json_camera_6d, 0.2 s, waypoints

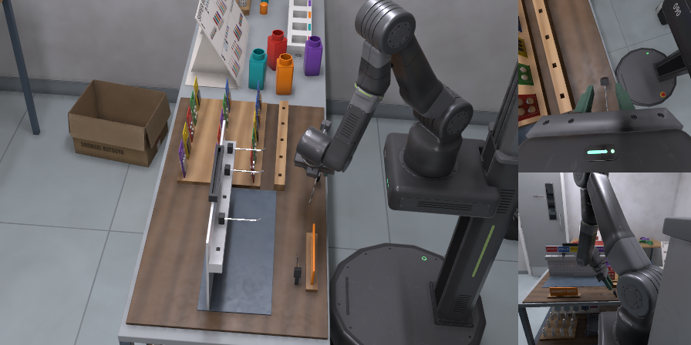R 163 -7 1918, 11 28 95, 96 23 -18, 40. Base. Camera 1375, 4 -73 -68
{"arm": {"position": [0.163, -0.007, 1.918], "rotation": [0.265, -0.934, 0.241, 0.958, 0.225, -0.179], "gripper": 0.040}, "base": [0.000, 0.000, 0.000]}

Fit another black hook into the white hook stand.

{"arm": {"position": [0.167, 0.000, 1.944], "rotation": [0.275, -0.929, 0.247, 0.954, 0.231, -0.190], "gripper": 0.040}, "base": [0.000, 0.000, 0.000]}
